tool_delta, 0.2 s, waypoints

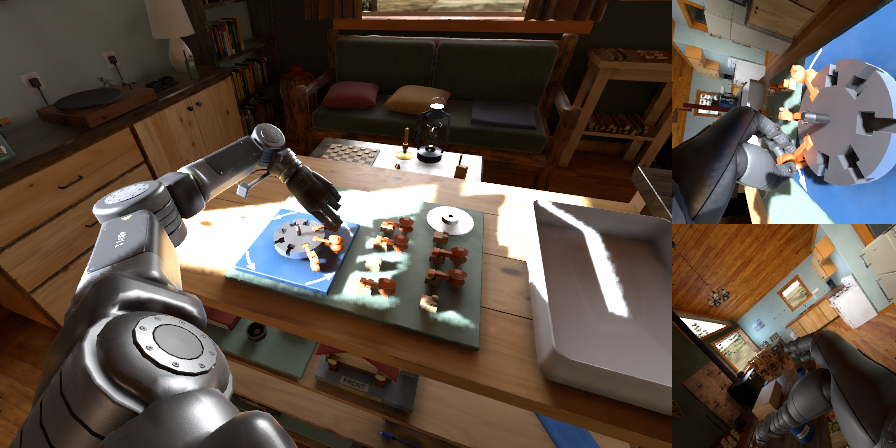R 493 -67 -124, 73 9 68, 68 -23 -70, 96, tips 15 -12 123, 21 106 124, 4 106 125, -13 107 122, -28 104 102. L -27 469 577, 52 84 17, -46 10 88, 8, tips 13 -34 125, 24 -56 126, 6 -58 125, -10 -43 56, -22 -42 51. Base. Head 49 38. Camera 534, -3 64 77, 100 4 0

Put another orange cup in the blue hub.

R500500500 L502500504500502500492t504480493i498511496m499509495r500501500l501501500 B500500500 E500500
